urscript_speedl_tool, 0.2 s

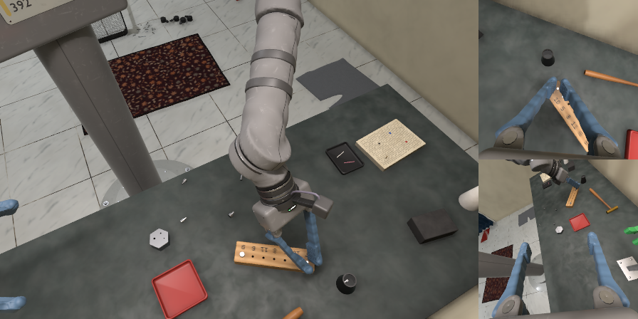R -339 448 156, 69 62 37, 31 21 -93, 124. L 107 631 197, 37 80 -47, -79 0 -62, 8. Camera 667, -3 82 57, 100 4 0

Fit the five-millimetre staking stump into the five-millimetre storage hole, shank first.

speedl(in_tool([0.000, 0.000, -0.001, 0.00, 0.00, 0.00]), a=5) # right
rq_move(0) # right
speedl(in_tool([-0.005, 0.003, 0.004, 0.00, 0.03, 0.00]), a=5) # left
rq_move(245) # left
